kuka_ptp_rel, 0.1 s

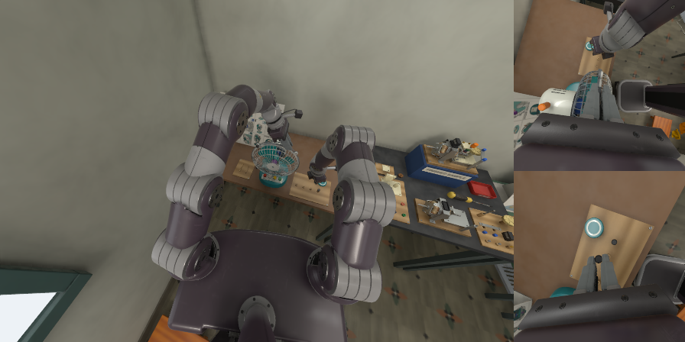R joints 2 49 28 84 -62 14 -50, 511 -250 107, 21 -22 -95, -94 -32 -13, 12. L joints -17 44 4 75 -145 -57 -101, 522 -67 340, -6 -49 -87, -99 15 -1, 8. Torso joints 795. Base. Camera 11 8 898, 55 7 -84, 12 -99 0

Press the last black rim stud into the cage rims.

R: PTP_REL {A1 0.95, A2 0.26, A3 -5.02, A4 3.41, A5 9.03, A6 -0.55, A7 -4.15}
R: GRIP(0.3)
L: GRIP(0.3)
